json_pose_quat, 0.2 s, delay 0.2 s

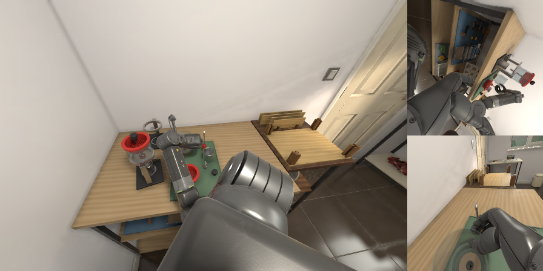R 338 -549 969, 38 -55 -74, -83 -56 0, 15, tips 15 32 123, 21 61 125, 4 63 125, -12 64 122, -27 65 110. L 256 47 950, -4 -91 42, -30 41 86, 96, tips 15 12 123, 21 -106 124, 4 -106 125, -13 -107 122, -28 -104 102. Base. Head -63 41. Camera 29 -76 1481, 35 -68 -65, -89 -46 0
{"right": {"position": [0.338, -0.549, 0.969], "rotation": [0.168, 0.825, -0.436, 0.318], "gripper": 0.015, "thumb": [0.015, 0.032, 0.123], "index": [0.021, 0.061, 0.125], "middle": [0.004, 0.063, 0.125], "ring": [-0.012, 0.064, 0.122], "little": [-0.027, 0.065, 0.110]}, "left": {"position": [0.256, 0.047, 0.950], "rotation": [0.833, 0.531, -0.101, 0.116], "gripper": 0.096, "thumb": [0.015, 0.012, 0.123], "index": [0.021, -0.106, 0.124], "middle": [0.004, -0.106, 0.125], "ring": [-0.013, -0.107, 0.122], "little": [-0.028, -0.104, 0.102]}, "base": [0.000, 0.000, 0.000], "head": [-1.097, 0.707]}

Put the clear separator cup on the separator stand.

{"right": {"gripper": 0.008, "thumb": [0.015, 0.035, 0.124], "index": [0.021, 0.057, 0.125], "middle": [0.004, 0.057, 0.125], "ring": [-0.012, 0.058, 0.122], "little": [-0.027, 0.059, 0.110]}}
